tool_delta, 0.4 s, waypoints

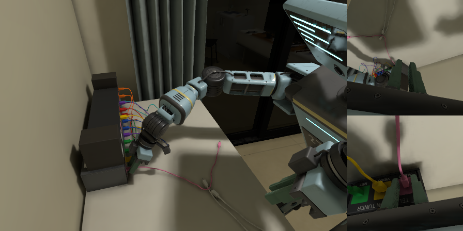R -175 605 546, -50 86 -12, 25 0 -97, 24. L 184 341 238, -39 86 32, -63 1 -77, 14. Base. Camera 1433, -1 56 83, 100 2 0

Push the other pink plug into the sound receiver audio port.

R517498467490500484507 L500499501500500500500 B500500500
